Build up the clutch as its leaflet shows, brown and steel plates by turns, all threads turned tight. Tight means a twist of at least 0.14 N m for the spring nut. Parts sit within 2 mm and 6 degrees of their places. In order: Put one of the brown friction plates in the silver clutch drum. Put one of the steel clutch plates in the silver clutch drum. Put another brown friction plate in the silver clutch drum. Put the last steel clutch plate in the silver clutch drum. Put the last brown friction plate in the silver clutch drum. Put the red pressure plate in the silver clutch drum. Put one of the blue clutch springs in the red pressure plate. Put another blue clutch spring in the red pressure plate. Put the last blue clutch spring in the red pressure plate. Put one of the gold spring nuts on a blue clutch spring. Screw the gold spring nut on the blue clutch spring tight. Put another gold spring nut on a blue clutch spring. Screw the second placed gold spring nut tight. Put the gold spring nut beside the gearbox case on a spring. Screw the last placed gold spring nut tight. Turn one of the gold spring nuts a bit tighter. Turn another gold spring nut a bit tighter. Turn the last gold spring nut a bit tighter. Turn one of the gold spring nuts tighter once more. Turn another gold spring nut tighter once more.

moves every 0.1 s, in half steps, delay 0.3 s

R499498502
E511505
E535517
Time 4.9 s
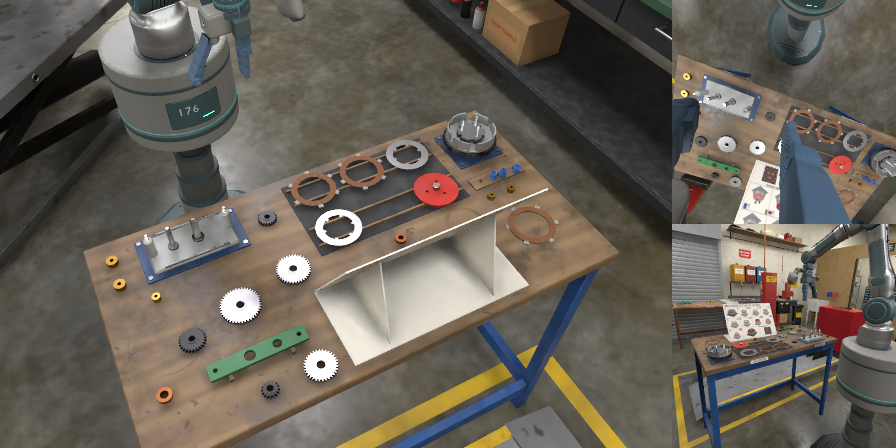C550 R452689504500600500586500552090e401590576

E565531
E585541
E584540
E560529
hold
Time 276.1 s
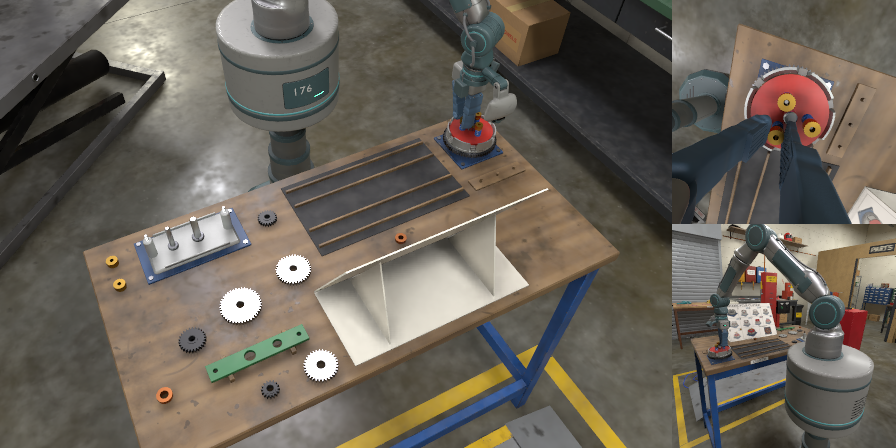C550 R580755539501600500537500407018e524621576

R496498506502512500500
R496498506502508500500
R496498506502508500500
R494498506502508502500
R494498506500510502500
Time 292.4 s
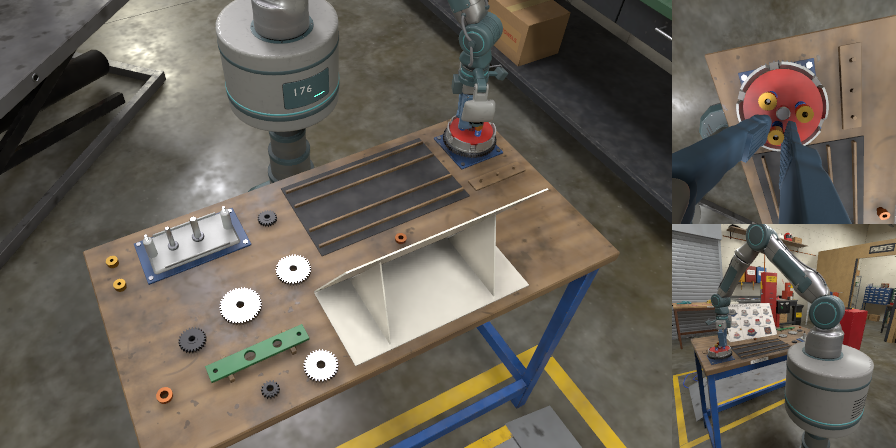C550 R580755539501600499499499400018e524620576

hold
hold
R493498509502518502500
R493498509502534502500
R493498509502532500500
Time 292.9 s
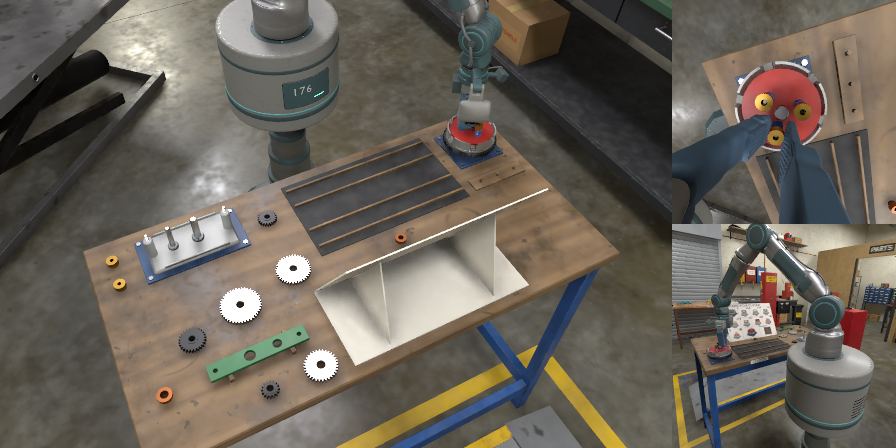C550 R579755539501600499490499400018e524620576

R494498510502522500500
R494498510502512501500
hold
hold
R496496501500500500500
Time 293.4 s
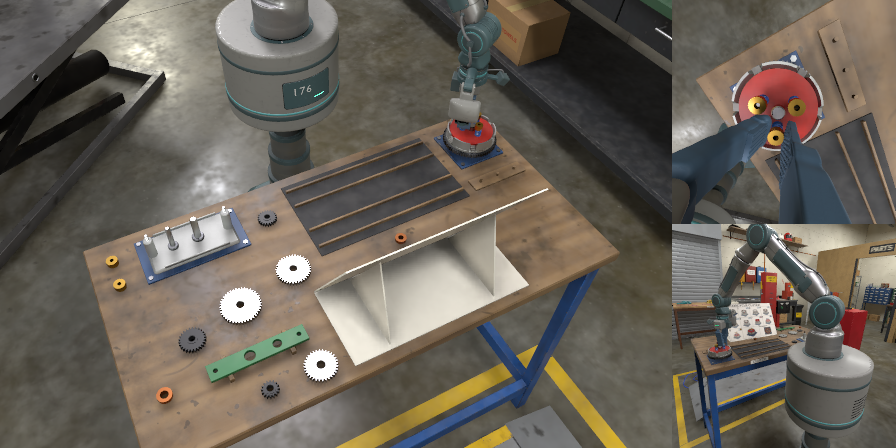C550 R579755539502600499470500405018e523620576

hold
hold
hold
R498498501
hold
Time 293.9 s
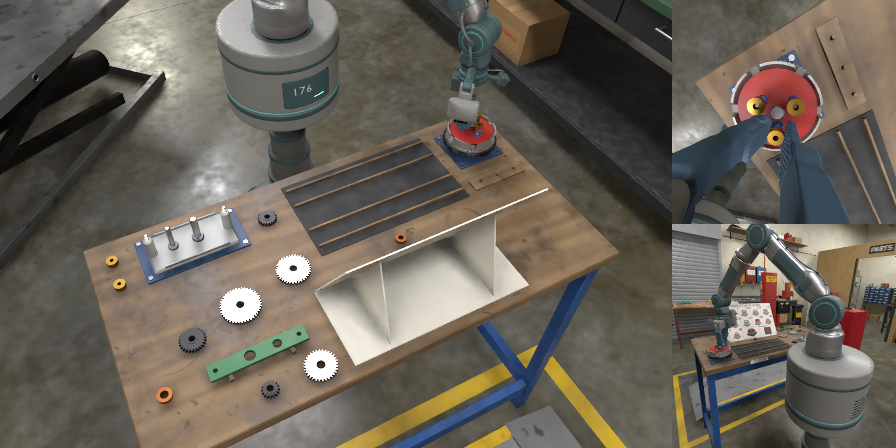C550 R579755539501600499468499405018e524620575

hold
hold
R498498501500500500510
R497498499500500500507
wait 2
R496496501
R495488504
R494474506502500499500
R494458506499490498500
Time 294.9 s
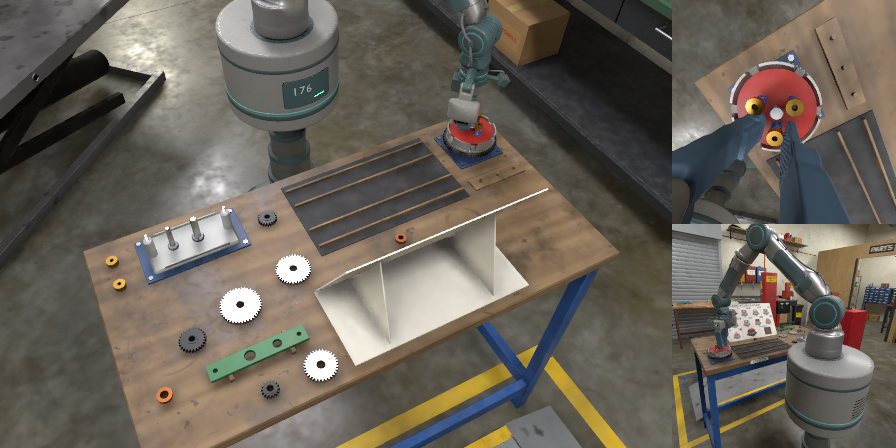C550 R579755538501600499468500405025e524621575

R497444505496476495500
R498448507493458492500
R497472505489446490500
R498488502486440490500
R500492502484438491500
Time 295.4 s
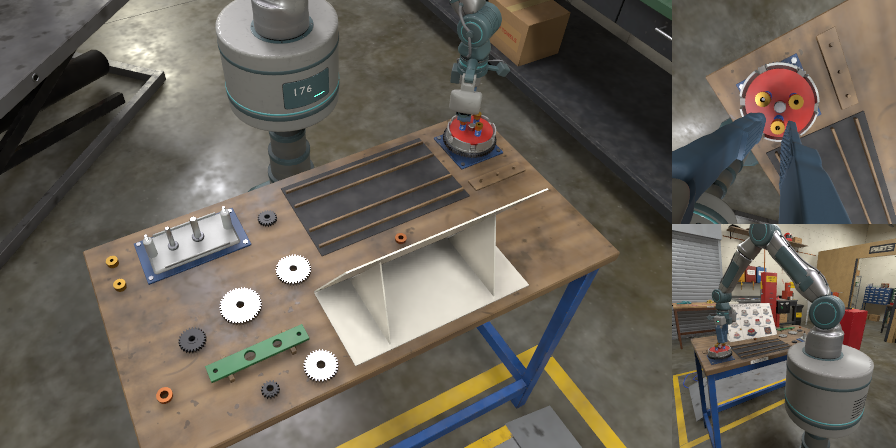C550 R579747539503600498476499403025e520616578

R500488504483438491500
R499488506481438492500
R499488504479438493500
R497490505478438494500
R498490503477440495500
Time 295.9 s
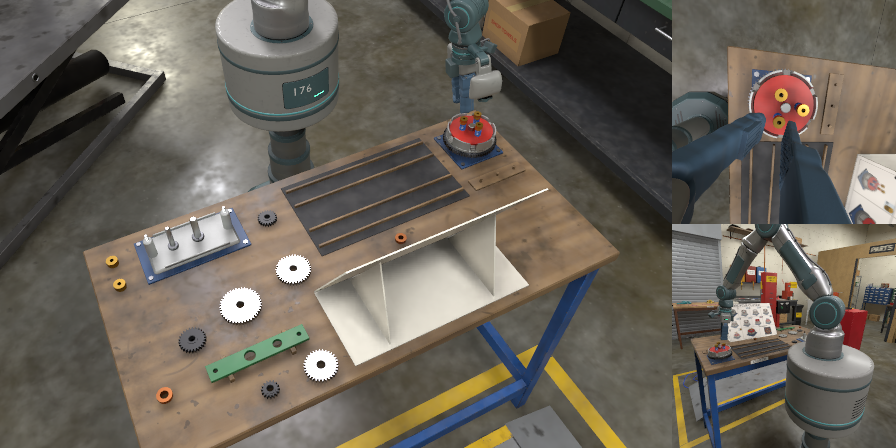C550 R579743540515598490531486406025e514610582

R497490503476440498500
R498488504475440499500
R499488506473442497500
R497490506471444498500
R497490503470444500500
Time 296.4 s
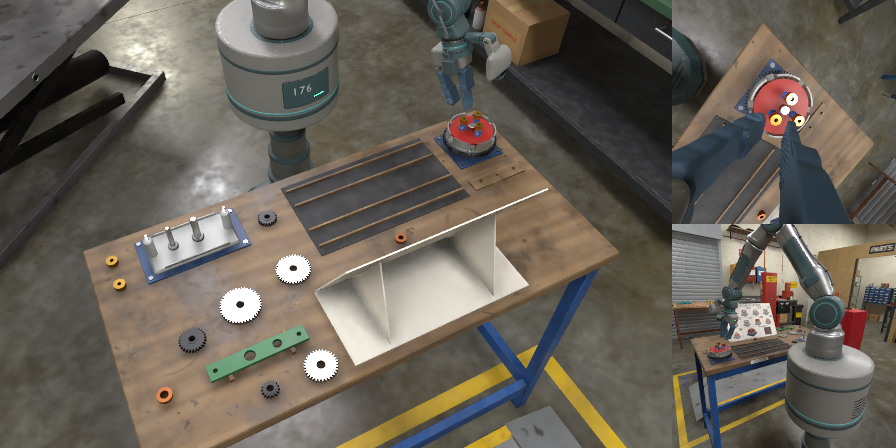C550 R579741541527594482576467443025e510606585

R499488504470444504500
R499488504468446503500
R499490506468446503500
R498490506466448504500
R499488506463448506500
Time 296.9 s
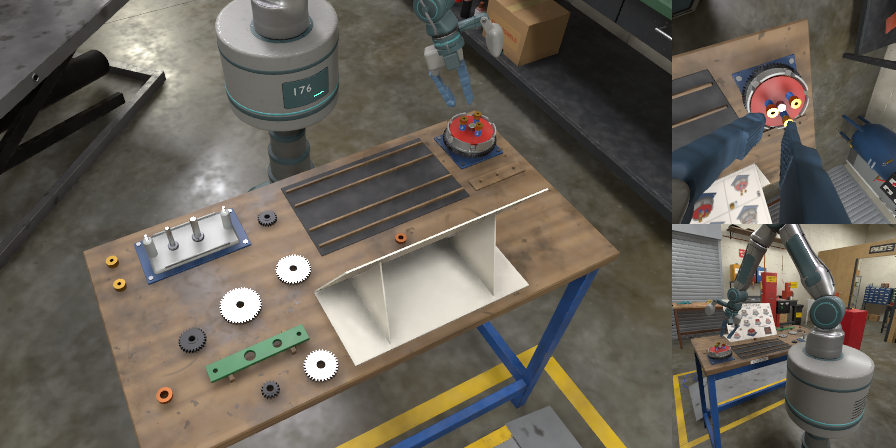C550 R579738542539589475592460501025e508603588

R499488506462448506500
R498488506460448505500
R497490505459450507500
R497490505464458507500
R499490504471466506500
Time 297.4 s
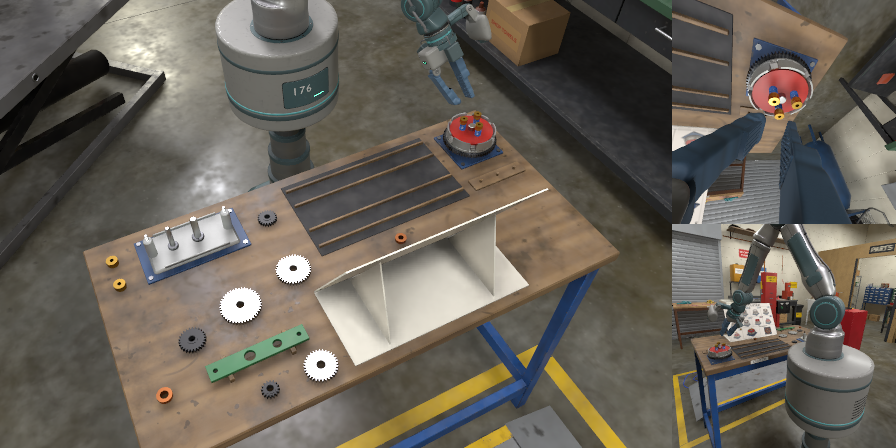C550 R580736543550581469578474556025e506602589

R498492504480478505500
R497496502
hold
hold
R497498499500500500500
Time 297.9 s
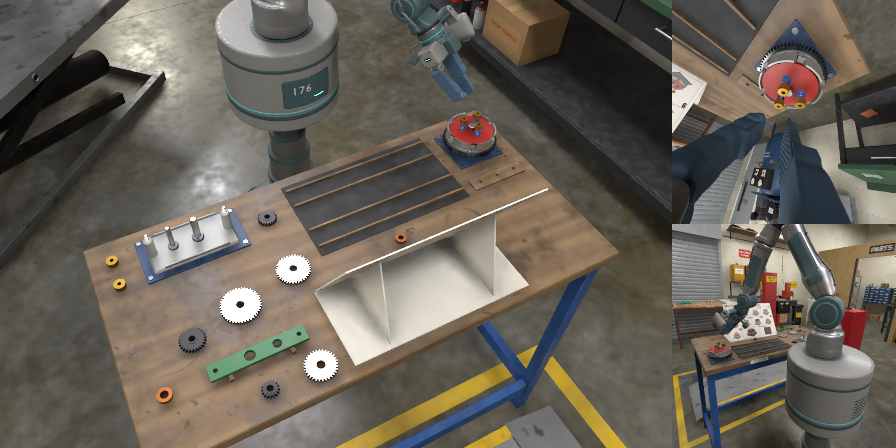C550 R580734544557574465553499585025e506601590

hold
hold
hold
hold
hold
hold
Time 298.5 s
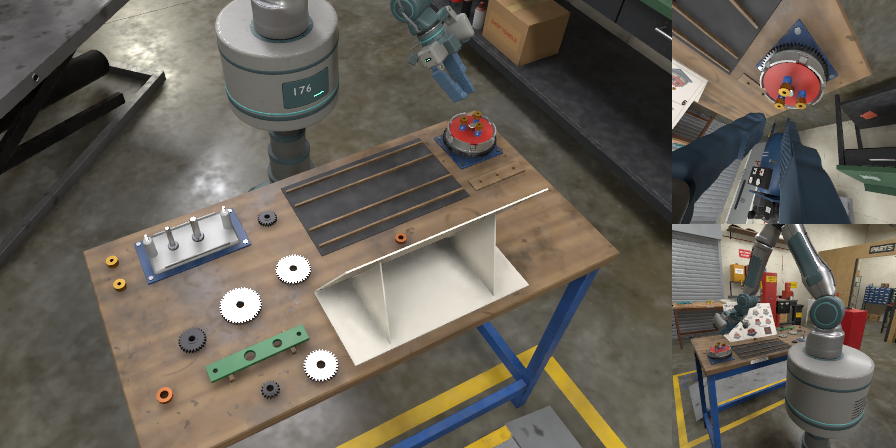C550 R580734544557574465553500585025e506601590

hold
hold
hold
hold
hold
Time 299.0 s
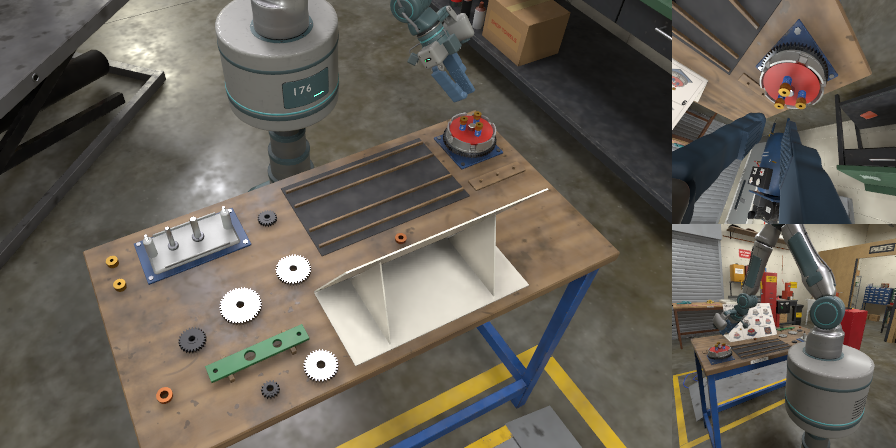C550 R580734544557574465553500585025e506601590

done
